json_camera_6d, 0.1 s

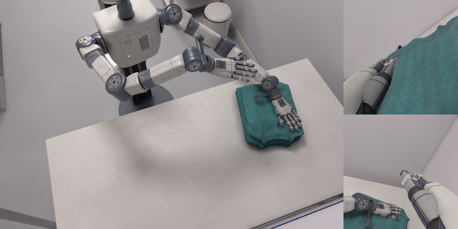R 248 -178 1153, 37 24 90, 93 -4 -37, 30, tips 55 104 74, 27 144 97, 5 154 102, -18 145 97, -40 123 85. L 584 44 1446, 22 75 62, -40 -51 76, 29, tips 56 -105 73, 27 -144 96, 4 -154 101, -18 -145 97, -40 -123 85. Base. Camera 1333, -4 -46 -89
{"right": {"position": [0.248, -0.178, 1.153], "rotation": [0.055, -0.969, 0.241, 0.928, -0.040, -0.370], "gripper": 0.030, "thumb": [0.055, 0.104, 0.074], "index": [0.027, 0.144, 0.097], "middle": [0.005, 0.154, 0.102], "ring": [-0.018, 0.145, 0.097], "little": [-0.040, 0.123, 0.085]}, "left": {"position": [0.584, 0.044, 1.446], "rotation": [-0.891, 0.413, -0.190, -0.399, -0.511, 0.761], "gripper": 0.029, "thumb": [0.056, -0.105, 0.073], "index": [0.027, -0.144, 0.096], "middle": [0.004, -0.154, 0.101], "ring": [-0.018, -0.145, 0.097], "little": [-0.040, -0.123, 0.085]}, "base": [0.000, 0.000, 0.000]}

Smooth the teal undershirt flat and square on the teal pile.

{"right": {"position": [0.250, -0.175, 1.153], "rotation": [0.055, -0.969, 0.239, 0.929, -0.038, -0.369], "gripper": 0.029, "thumb": [0.056, 0.104, 0.074], "index": [0.026, 0.143, 0.097], "middle": [0.005, 0.153, 0.102], "ring": [-0.018, 0.145, 0.097], "little": [-0.040, 0.123, 0.085]}, "left": {"position": [0.584, 0.052, 1.462], "rotation": [-0.892, 0.415, -0.179, -0.396, -0.528, 0.751], "gripper": 0.030, "thumb": [0.058, -0.103, 0.075], "index": [0.027, -0.143, 0.098], "middle": [0.004, -0.152, 0.103], "ring": [-0.017, -0.145, 0.098], "little": [-0.040, -0.123, 0.085]}, "base": [0.000, 0.000, 0.000]}
